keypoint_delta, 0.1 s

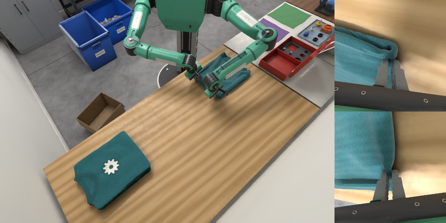R 128 1061 896, 27 94 22, -72 35 -60, 8. L 240 1060 746, 27 94 22, -73 34 -59, 9. Base. Camera 1900, -6 86 51, 100 7 0

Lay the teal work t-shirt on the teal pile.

R499504499502497502509496508 L498503497512496510504497504 B500500500
